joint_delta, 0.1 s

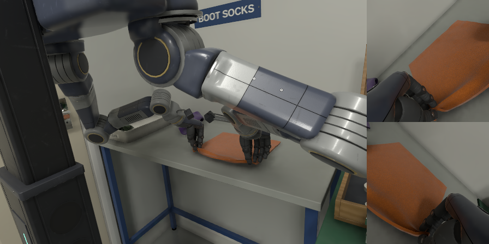R joints 79 64 -119 122 18 -56 59, 408 -201 25, 7 1 -100, 99 13 7, 1, tips 15 31 124, 21 48 125, 4 45 124, -12 47 122, -28 49 109. L joints 37 32 -94 112 -1 -85 57, 412 20 25, 7 -1 -100, -99 15 -7, 0, tips 16 -36 125, 23 -51 126, 4 -51 127, -12 -47 122, -28 -49 110. Torso joints 605. Base. Camera -247 -522 384, 71 64 -29, 64 -76 -11

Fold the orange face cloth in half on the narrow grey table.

R480525546514550478491499t501515496i499490496m500498499r500500500l500501500 L459521558512530467486499t501477491i498512495m500507496r500500500l500500500 B500500500
